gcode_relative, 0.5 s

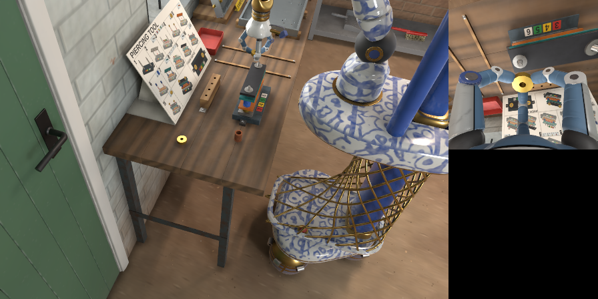R 421 -107 935, 0 1 -100, 66 75 1, 28, tips 0 -23 132, 19 11 132, -19 10 131. Base. Camera 231 1048 1745, 15 -64 -75, -96 -29 5

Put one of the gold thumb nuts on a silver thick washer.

G91 G1 X-4.0 Y-7.2 Z-7.8 A0.2 B-0.3 C1.4 S13.4
M100 (index) 0.0 -1.7 -0.2
